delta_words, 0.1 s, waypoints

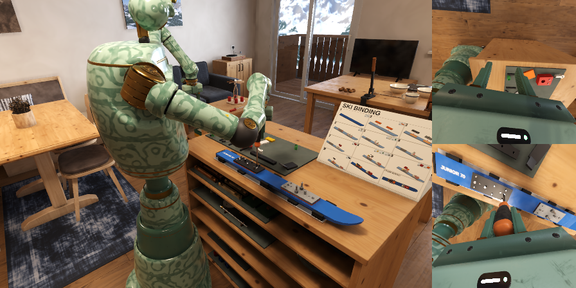R 153 450 988, 0 100 0, 96 0 -27, 29. L -153 470 1503, 0 100 0, 88 0 47, 50. Base. Camera 653, -2 44 90, 100 4 0

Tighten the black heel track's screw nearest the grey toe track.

R down 4 tipaway 0 close 8 L right 0 tipnear 1 B500500500
